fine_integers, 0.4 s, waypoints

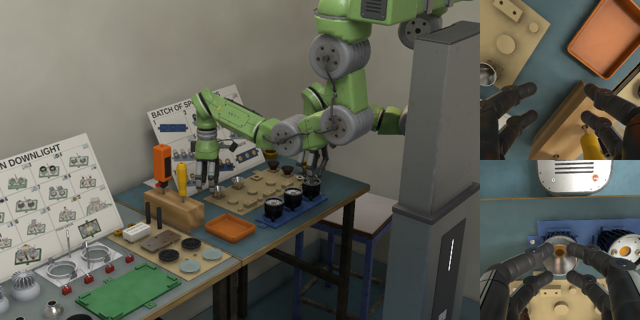R 347 -91 96, 0 0 -100, 0 100 0, 13, tips 19 -14 146, 18 15 146, -18 15 146, -18 -16 147. L 511 216 115, 0 0 -100, -57 82 0, 52, tips 19 34 147, 18 -34 146, -18 -34 146, -18 34 147. Base. Camera -807 1560 995, 61 -69 -39, -75 -66 0
34714,-9121,9556,-19,-31411,12,1289,1879,-1360,14625,1842,1528,14632,-1842,1496,14633,-1842,-1629,14654,51083,21562,11456,9363,-29963,-15,5248,1852,3421,14686,1842,-3426,14621,-1842,-3435,14615,-1842,3403,14689,0,0,0

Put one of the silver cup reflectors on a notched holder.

34765,-9127,9345,-6,-31427,-6,0,1843,-920,14467,1842,808,14363,-1842,802,14361,-1842,-830,14366,51063,21559,11464,9362,-29961,-10,5170,1854,3271,14689,1842,-3322,14674,-1842,-3331,14668,-1842,3249,14692,-1,1,0
